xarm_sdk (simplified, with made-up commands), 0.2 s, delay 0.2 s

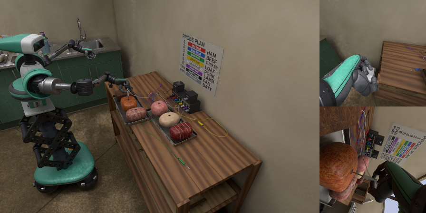R 555 -397 161, -15 -91 -40, 98 -17 3, 0, tips 18 36 106, 19 57 108, 7 45 63, -10 43 56, -22 42 51. L 538 210 244, 17 -57 -81, -94 -33 3, 11, tips 18 -29 106, 17 -66 108, 6 -44 74, -10 -40 66, -22 -40 59. Base. Camera -12 -1533 905, 50 65 -57, 79 -61 0
right.set_servo_cartesian([554.9, -397.2, 160.8, 175.6, 66.4, 76.0])
right.set_gripper_position(0)
right.move_thumb(18.0, 36.0, 105.7)
right.move_index(18.7, 56.7, 107.5)
right.move_middle(6.5, 44.8, 62.6)
right.move_ring(-9.8, 43.0, 55.8)
right.move_little(-21.7, 41.5, 51.2)
left.set_servo_cartesian([537.7, 209.6, 243.9, 177.6, -36.1, -69.3])
left.set_gripper_position(98)
left.move_thumb(17.5, -28.6, 106.1)
left.move_index(17.3, -65.9, 108.2)
left.move_middle(6.3, -43.5, 73.9)
left.move_ring(-9.7, -40.1, 65.7)
left.move_little(-21.6, -39.6, 59.3)
base.move(0.0, 0.0, 0.0)

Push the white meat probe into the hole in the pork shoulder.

right.set_servo_cartesian([554.3, -396.8, 154.4, 176.1, 66.9, 76.4])
right.move_thumb(19.7, 58.0, 89.8)
right.move_index(24.3, 34.7, 90.9)
right.move_middle(6.5, 44.8, 62.5)
right.move_ring(-9.9, 43.3, 55.6)
right.move_little(-20.9, 40.6, 51.8)
left.set_gripper_position(100)
left.move_index(17.1, -65.7, 108.1)
left.move_middle(6.2, -43.9, 73.8)
left.move_little(-21.4, -39.4, 58.9)
base.move(-0.1, 0.1, 0.0)
